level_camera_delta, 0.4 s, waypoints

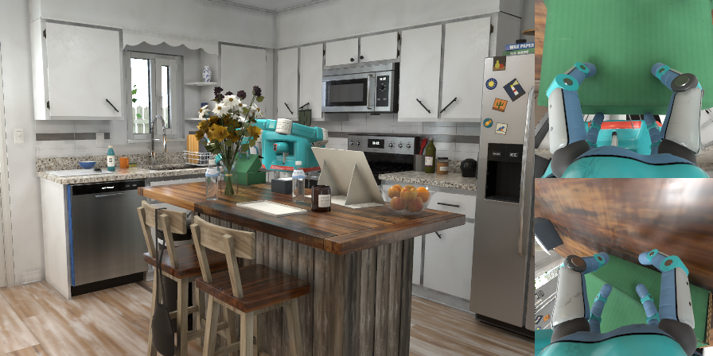R -248 333 3030, 53 78 -34, 19 28 94, 58, tips 0 -35 124, 36 0 123, 0 36 124, -35 0 124. L -120 235 3113, 13 98 13, -99 12 5, 96, tips 0 55 123, 55 0 123, 0 -55 123, -55 0 123. Base. Camera 1340, 0 12 99, 100 0 0

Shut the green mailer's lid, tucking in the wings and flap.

R501500500500500500499i500500500m500500500r500500500 L504531503480500522501t500501500i500500500m500500500r500500500 B500500500
